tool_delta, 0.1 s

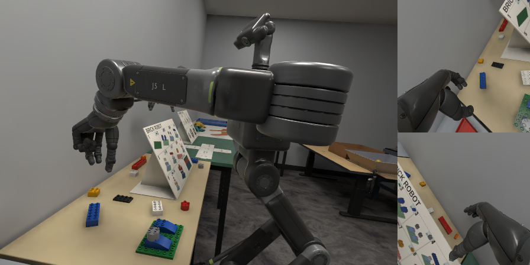R -188 70 1062, 1 100 0, -95 1 -31, 96, tips 15 -12 123, 21 106 124, 4 106 125, -13 107 122, -28 104 102. L -218 172 462, 0 100 0, 79 0 -61, 49, tips 15 -14 124, 24 -79 126, 7 -79 125, -10 -40 66, -21 -39 59. Base. Camera 390, 2 16 99, 100 -10 0

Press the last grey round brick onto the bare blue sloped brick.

R500503501500500500500t500500500i500500500m500500500r500500500l500500500 L498498502500500500500t500500500i500501500m500500500r500500499l500500500 B490499501
